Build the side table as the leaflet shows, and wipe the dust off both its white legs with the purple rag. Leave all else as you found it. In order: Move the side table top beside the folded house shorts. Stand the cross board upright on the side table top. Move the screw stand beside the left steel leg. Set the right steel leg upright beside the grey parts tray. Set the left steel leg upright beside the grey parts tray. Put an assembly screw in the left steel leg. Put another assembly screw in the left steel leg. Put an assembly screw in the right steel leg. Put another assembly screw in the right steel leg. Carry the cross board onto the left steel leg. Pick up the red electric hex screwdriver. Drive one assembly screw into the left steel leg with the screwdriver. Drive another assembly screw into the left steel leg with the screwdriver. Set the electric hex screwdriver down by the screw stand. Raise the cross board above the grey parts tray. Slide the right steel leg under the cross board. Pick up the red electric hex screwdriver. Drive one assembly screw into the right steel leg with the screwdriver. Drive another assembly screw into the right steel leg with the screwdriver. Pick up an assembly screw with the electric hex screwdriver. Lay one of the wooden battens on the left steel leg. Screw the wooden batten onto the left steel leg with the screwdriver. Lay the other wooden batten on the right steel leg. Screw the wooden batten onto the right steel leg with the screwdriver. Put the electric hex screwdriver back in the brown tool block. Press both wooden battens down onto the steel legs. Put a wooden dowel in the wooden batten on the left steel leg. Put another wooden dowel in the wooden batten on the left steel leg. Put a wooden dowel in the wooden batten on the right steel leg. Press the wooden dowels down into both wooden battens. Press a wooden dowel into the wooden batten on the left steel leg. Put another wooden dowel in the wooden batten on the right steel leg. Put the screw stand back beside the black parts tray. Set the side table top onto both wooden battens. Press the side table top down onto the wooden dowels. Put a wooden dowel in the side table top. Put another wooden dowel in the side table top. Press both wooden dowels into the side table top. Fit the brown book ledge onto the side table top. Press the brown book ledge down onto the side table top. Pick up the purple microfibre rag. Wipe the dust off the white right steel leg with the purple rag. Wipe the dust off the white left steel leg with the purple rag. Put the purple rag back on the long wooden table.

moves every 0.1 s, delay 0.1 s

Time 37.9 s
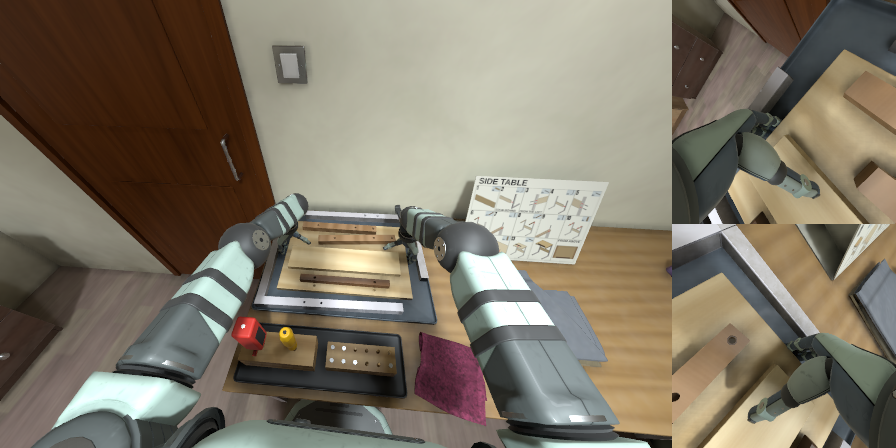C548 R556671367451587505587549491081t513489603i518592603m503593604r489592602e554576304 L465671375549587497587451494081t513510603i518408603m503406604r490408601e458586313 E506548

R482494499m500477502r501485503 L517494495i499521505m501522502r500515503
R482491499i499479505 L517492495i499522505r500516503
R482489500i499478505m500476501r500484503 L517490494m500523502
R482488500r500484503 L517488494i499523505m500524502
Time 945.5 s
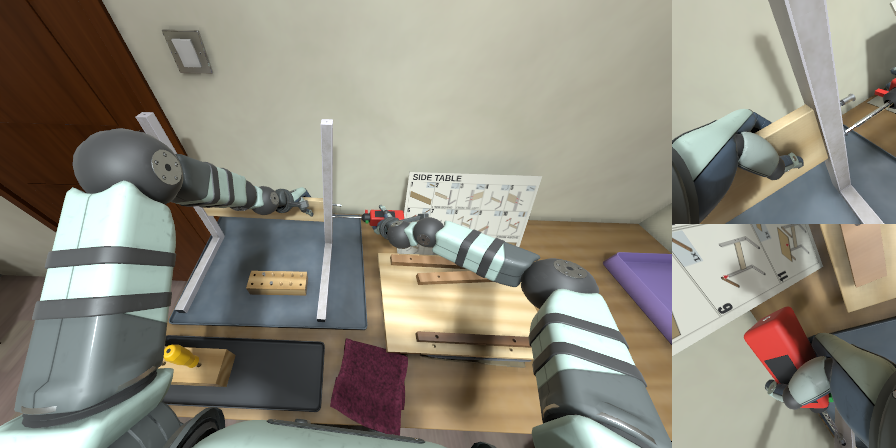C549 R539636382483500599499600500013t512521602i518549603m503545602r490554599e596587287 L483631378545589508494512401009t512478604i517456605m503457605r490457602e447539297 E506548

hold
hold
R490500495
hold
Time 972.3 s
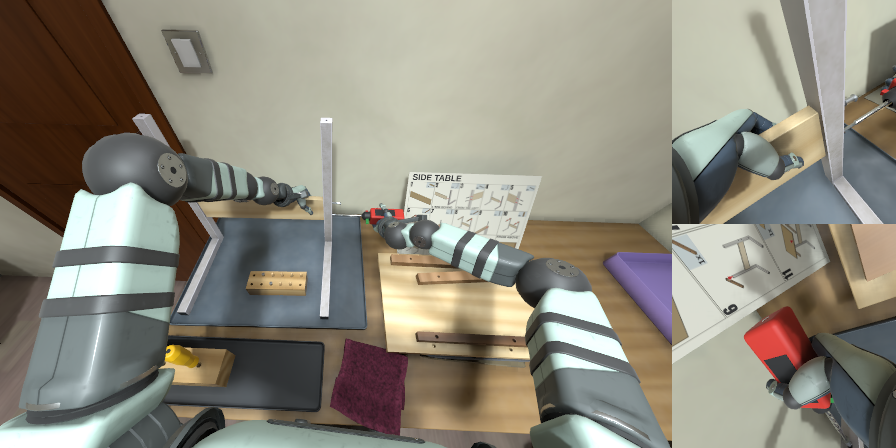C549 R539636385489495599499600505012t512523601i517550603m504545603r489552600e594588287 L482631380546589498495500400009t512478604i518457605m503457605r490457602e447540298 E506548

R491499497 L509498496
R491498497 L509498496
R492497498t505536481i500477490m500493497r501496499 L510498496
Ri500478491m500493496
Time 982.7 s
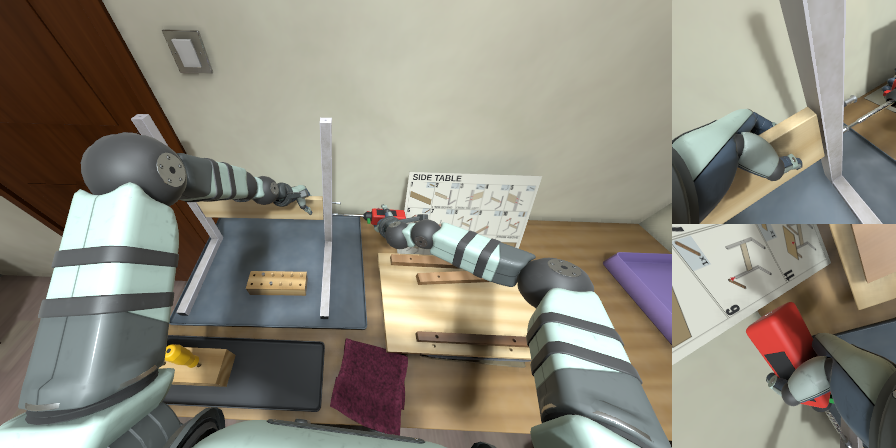C549 R540636385488495599499600505007t517528600i518551602m504545601r490552601e595587287 L482631380546589497495500400009t510479604i517457605m503457605r490457602e447540298 E506548

hold
hold
hold
hold
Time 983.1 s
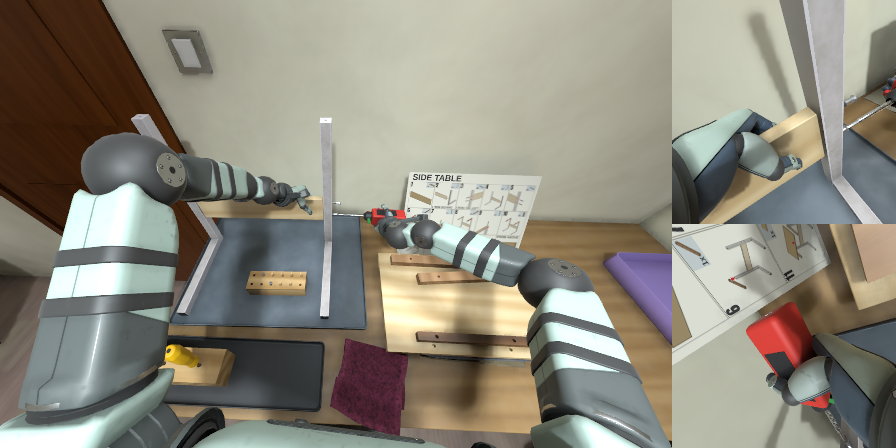C549 R540635385488495599499600505007t517528600i518551602m504545601r490553601e595587287 L482631380546589497495500400009t510479604i517457605m503457605r490457602e447540298 E506548

hold
hold
R501499497
R503499497
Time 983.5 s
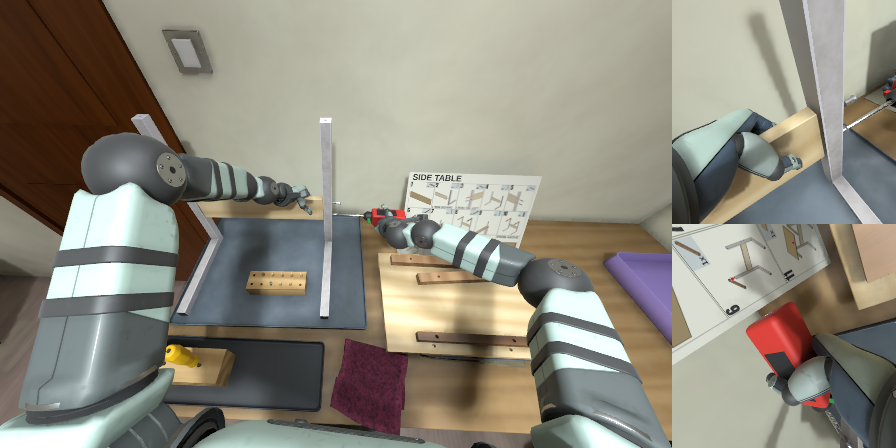C549 R540635384488495599499600505007t517528600i518551602m504545601r490553601e595587287 L482631380546589497495500400009t510479604i517457605m503457605r490457602e447540298 E506548

R504499498
R506500498
R507500497
R507500497 Lt507451469m502519488r501507497
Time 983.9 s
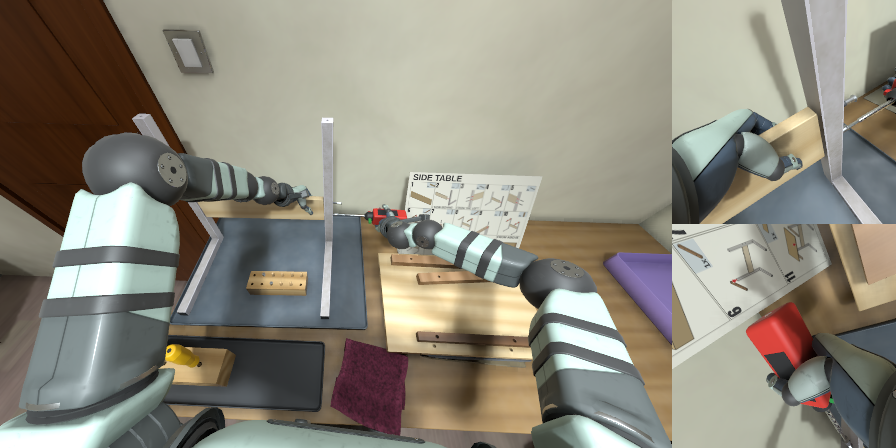C549 R542635385488495599499600505007t517528600i518551602m504544601r490552601e597587287 L483631380546589497495500400009t510479604i517457605m503457605r490457602e448540298 E506548

hold
R503500498
hold
Rm500493496r500496499
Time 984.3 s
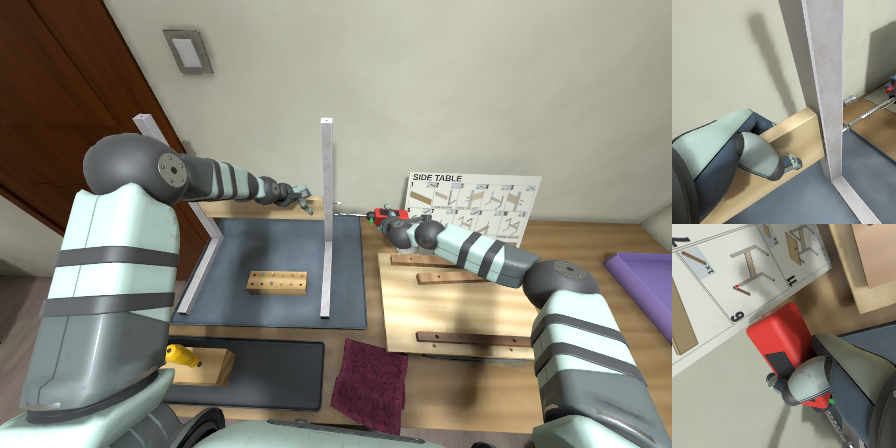C549 R543635385488495599499600505007t517528600i517551602m504544601r490552601e597587286 L483631380546589497495500400009t510479604i517457605m503457605r489457603e448540298 E506548

hold
hold
hold
R503500498
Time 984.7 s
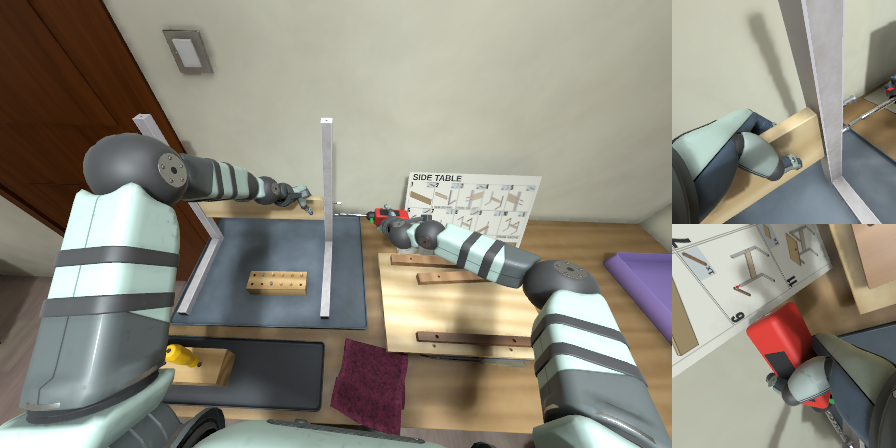C549 R543635385488495599499600505007t517528600i517551602m505544601r490552601e597587286 L483631380546589497495500400009t510479604i517457605m503457605r489457603e448540298 E506548

R504500498500502499500
R506502498502506498500
R506503497503510498500
R503505497504512497500
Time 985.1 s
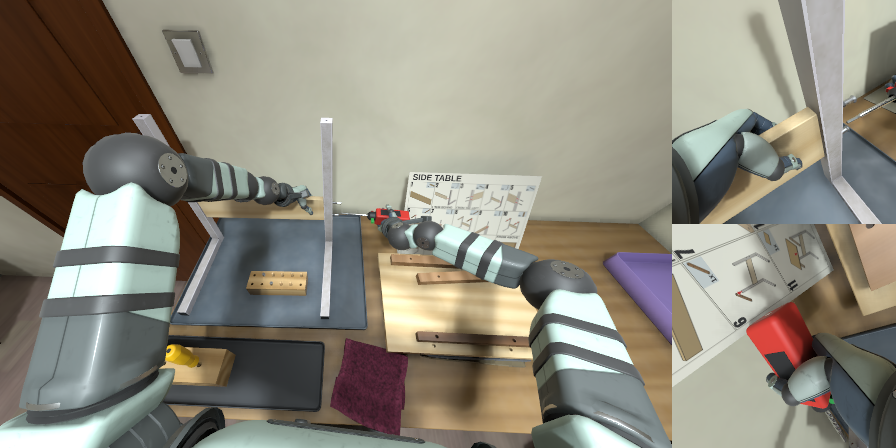C549 R545636385497492600501600508007t517528600i517551602m505544601r490552601e595588287 L483631380546589497495500400009t510479604i517457605m503457605r489457603e448540298 E506548

R499506499505512496500
R492507503
R487508507502500499500
R482508511501495499500
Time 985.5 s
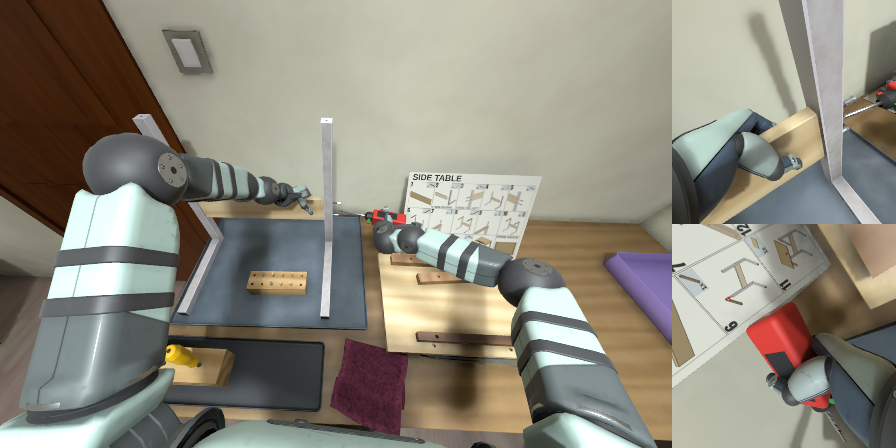C549 R542639387506487599506599513007t517528600i517551602m505544601r490552601e587591290 L483631380546589497495500400009t510478604i517457605m503457605r489457603e448540298 E506548

R478509513500492500500
R474509513500490501500
R472509510500488500500
R470507507499488500500
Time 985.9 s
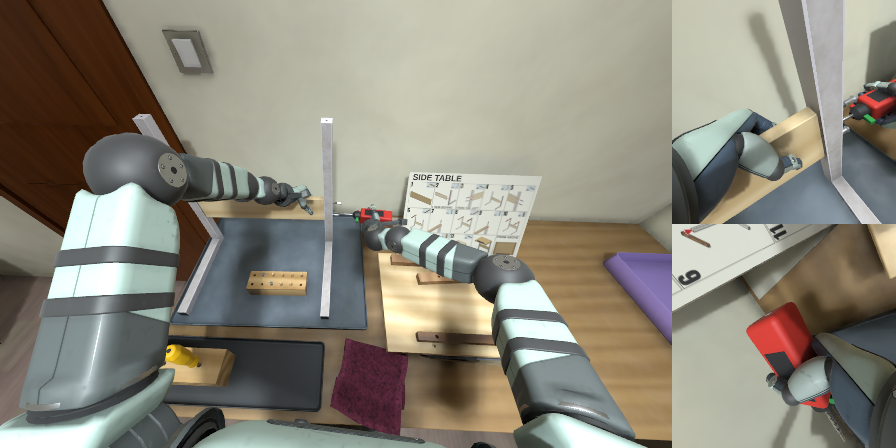C549 R530644394493486599504599514007t517528600i517551602m505544601r490552601e578593293 L483631380546589497495500400009t510478604i517457605m503457605r489457603e448540298 E506548

R466506503499488501500
R461504498499487501500
R457501494498487501500
R455500490498487501500
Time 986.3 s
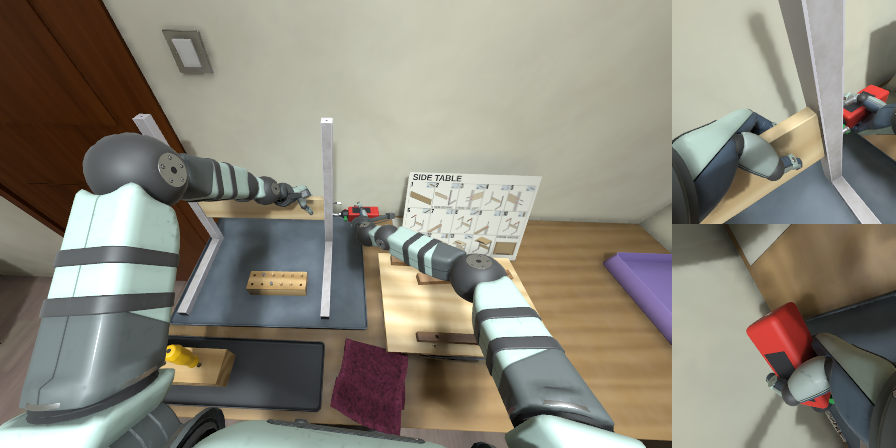C549 R520646399481487597503599514007t517528600i517551602m505544601r490552601e570595294 L483631380546589497495500400009t510478604i517457605m503457605r489457603e448540298 E506548

R454501485498487502500i499477490m499494498r501495499
R458501481498489502500
R463500479
R469501477
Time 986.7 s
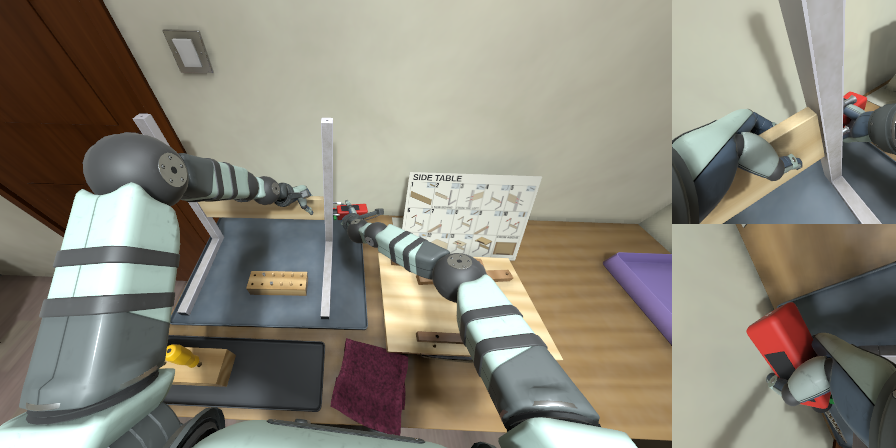C549 R510645400474487596501599514007t517528600i518551602m503545602r490552601e562595295 L483631380546589497495500400009t510478604i517457605m503457605r489457603e448540298 E506548

R475501475
R478501475
R481500477
R482500477499494501500
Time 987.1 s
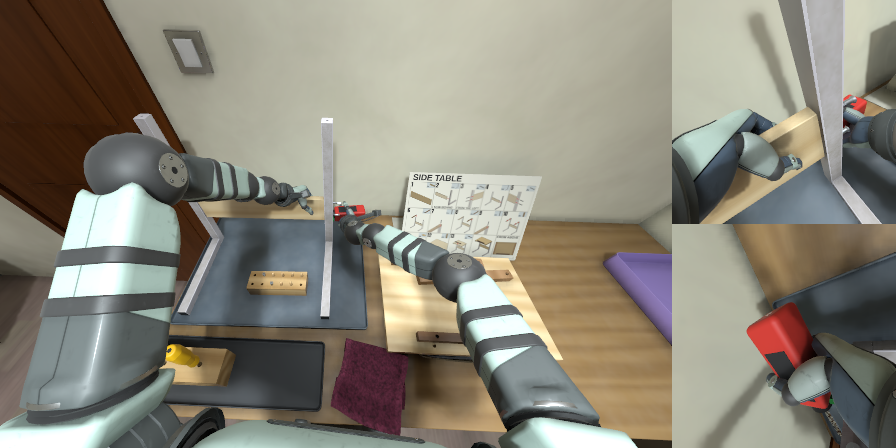C549 R509645398473487595501599514007t517528600i518551602m503545602r490552601e563595295 L484631380546589497495500400009t510479604i517457604m503457605r489457603e448540298 E506548

R483500478
hold
R484500483
hold
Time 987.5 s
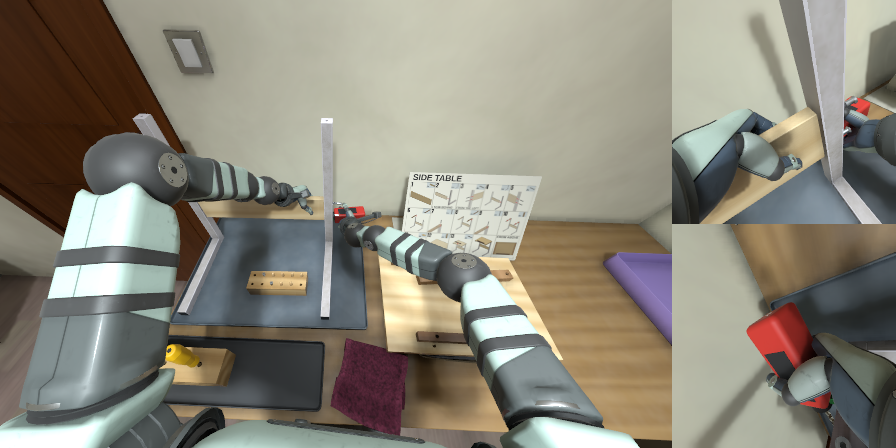C549 R508645396473486595501599514007t517528600i518551602m503545602r490552601e565595295 L483631380546589498495500400009t510479604i517457605m503457605r489457603e448540298 E506548

hold
hold
hold
hold
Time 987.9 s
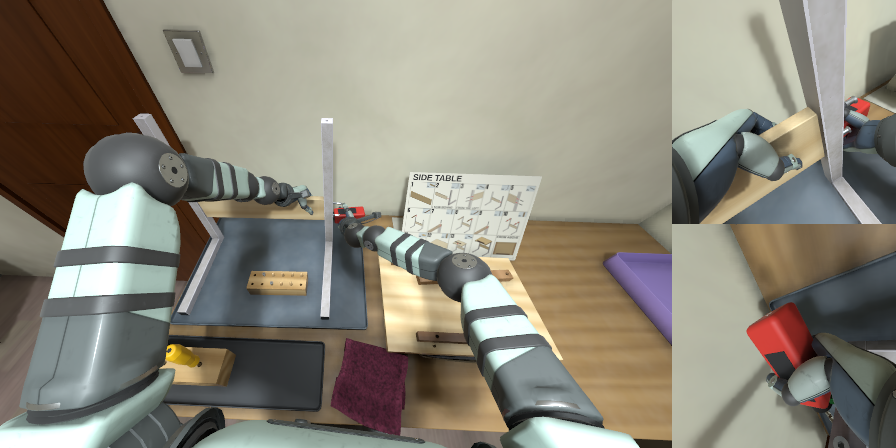C549 R508645396473486595501599514007t517528600i518551602m503545602r490552601e565595295 L483631380546589497495500400009t510479604i517457605m503457605r489457603e448540298 E506548

hold
hold
R485500485
R486500487
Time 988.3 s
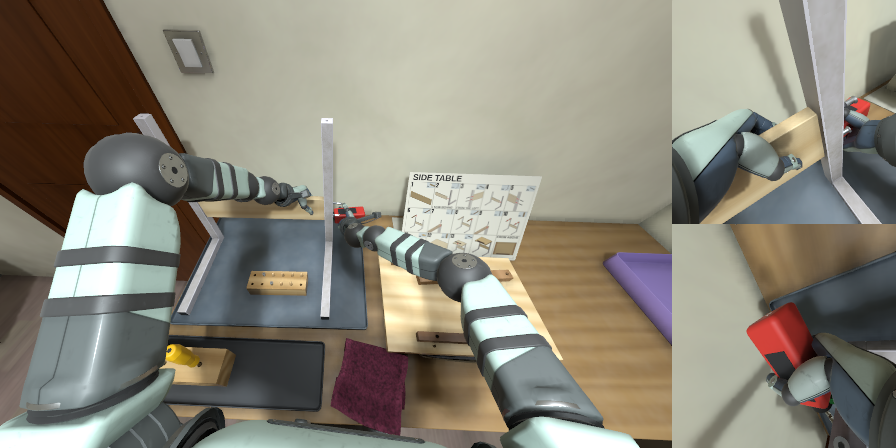C549 R508645396473486595501599514007t517528600i518551602m503545602r490552601e565595295 L483631380546589497495500400009t510479604i517457605m503457605r489457603e448540299 E506548

R489501488498496501500m501493496
R494501489498497501500
R502500488498499501500
R510500486499502501500 L503499497t506451469m501519487
